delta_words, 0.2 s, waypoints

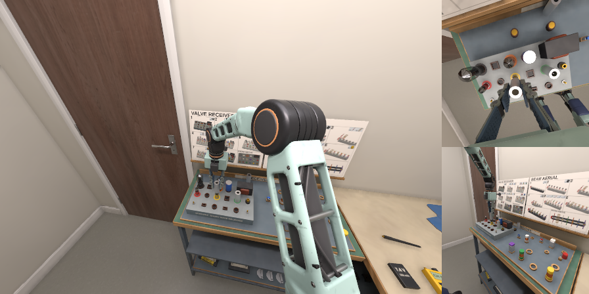R -20 558 514, 0 100 0, 98 0 -19, 26. Base. Camera 714, 0 55 84, 100 0 0

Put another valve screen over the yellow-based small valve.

R down 35 tipaway 0 close 10 B500500500
